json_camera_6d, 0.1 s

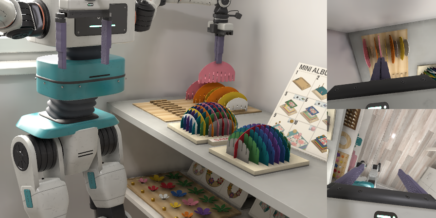R -211 -126 1450, -4 97 25, -72 14 -68, 128. L 239 -211 2380, -4 97 25, 48 23 -84, 1. Base. Camera 573, 4 -97 -25
{"right": {"position": [-0.211, -0.126, 1.450], "rotation": [0.694, 0.208, -0.690, -0.719, 0.141, -0.681], "gripper": 0.128}, "left": {"position": [0.239, -0.211, 2.380], "rotation": [0.875, -0.088, 0.476, 0.482, 0.235, -0.844], "gripper": 0.001}, "base": [0.000, 0.000, 0.000]}

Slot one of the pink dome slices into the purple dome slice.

{"right": {"position": [-0.211, -0.126, 1.450], "rotation": [0.694, 0.208, -0.689, -0.719, 0.142, -0.680], "gripper": 0.128}, "left": {"position": [0.242, -0.256, 2.362], "rotation": [0.875, -0.086, 0.476, 0.482, 0.234, -0.844], "gripper": 0.000}, "base": [0.000, 0.000, 0.000]}
